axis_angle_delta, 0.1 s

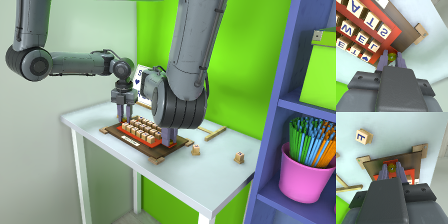R 276 14 38, 0 0 -100, -100 7 0, 24. L 290 257 38, 0 0 -100, -44 90 0, 25. Base. Camera -355 -475 495, 72 57 -40, 63 -77 4

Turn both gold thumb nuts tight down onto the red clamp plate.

right rotation: -0.02 -0.03 1.00 1.9; gripper: 0.0
left rotation: -0.02 -0.06 1.00 1.9; gripper: 0.0
